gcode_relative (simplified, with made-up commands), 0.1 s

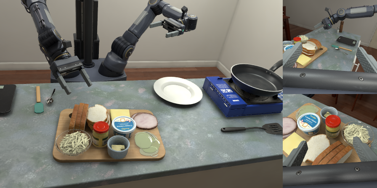R 634 -95 195, 68 45 -58, 59 -80 8, 92. L 352 310 325, 40 -91 -7, -91 -40 4, 110. Camera 1464 -140 744, -78 28 -56, 26 96 13

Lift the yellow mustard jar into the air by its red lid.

T1 G91 G1 X19.3 Y10.2 Z-8.6 A-0.4 B2.0 C-0.8 S92.0
